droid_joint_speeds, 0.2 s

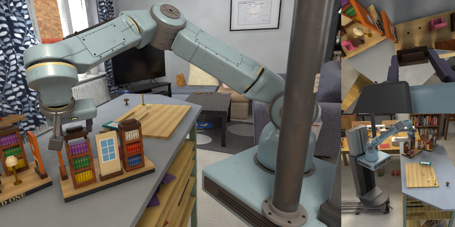R joints -40 55 66 86 -113 107 86, 307 545 180, 52 -3 -85, -5 -100 0, 56. Torso joints 563. Camera -281 599 393, 80 -50 -32, -54 -84 -4

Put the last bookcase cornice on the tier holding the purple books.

[0.06, 0.05, 0.08, 0.00, 0.06, -0.06, 0.02, 0.28, 0.000]
